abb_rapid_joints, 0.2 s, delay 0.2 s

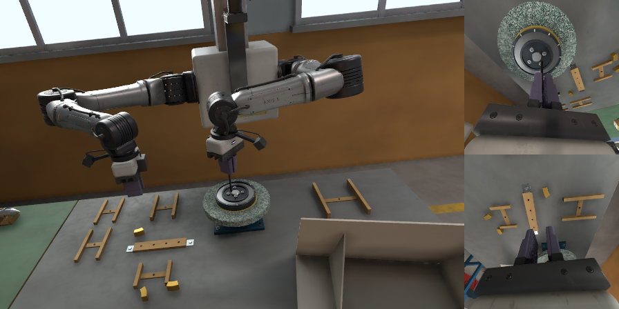R joints 105 67 -102 116 96 -89 -42, 450 -350 181, 0 0 -100, -100 0 0, 19. L joints 103 4 -97 95 103 -83 -46, 440 -94 195, -1 0 -100, 70 -71 0, 5. Torso joints 280. Base. Camera 1127 -141 627, -87 8 -49, 14 99 -9
T_ROB_R: MoveAbsJ [105.2,67.5,-102.5,115.7,95.8,-89.0,-42.4], vmax, fine, tool0;
T_ROB_R: g_MoveTo 18.8;
T_ROB_L: MoveAbsJ [103.0,4.1,-96.5,94.9,102.9,-83.2,-46.2], vmax, fine, tool0;
T_ROB_L: g_MoveTo 4.6;
Set_torso [279.8];
Set_base [0.0,0.0,0.0];

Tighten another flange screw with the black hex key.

T_ROB_L: MoveAbsJ [106.7,4.1,-100.7,94.7,106.1,-79.2,5.0], vmax, fine, tool0;
T_ROB_L: g_MoveTo 0.0;
Set_base [0.0,0.1,0.0];
